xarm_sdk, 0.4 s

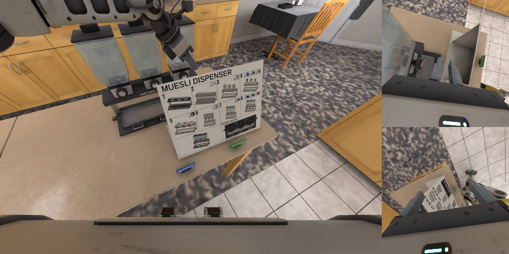R 460 -420 1201, 0 0 -100, -98 -21 0, 110. L 570 -8 1047, 25 -52 -82, -90 -43 0, 17. Base. Head 0 54. Camera 113 0 1292, 58 0 -81, 0 -100 0
right.set_servo_cartesian([459.8, -420.2, 1201.3, 180.0, 0.0, -77.6])
right.set_gripper_position(847)
left.set_servo_cartesian([569.6, -7.6, 1046.8, 180.0, -35.2, -64.6])
left.set_gripper_position(131)
base.move(0.0, 0.0, 0.0)
head.move(0.0, 54.4)

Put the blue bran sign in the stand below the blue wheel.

right.set_servo_cartesian([459.7, -420.4, 1201.6, 180.0, 0.0, -77.6])
left.set_servo_cartesian([521.0, -22.2, 1083.2, 179.7, -27.0, -64.9])
base.move(0.1, 0.1, 0.0)
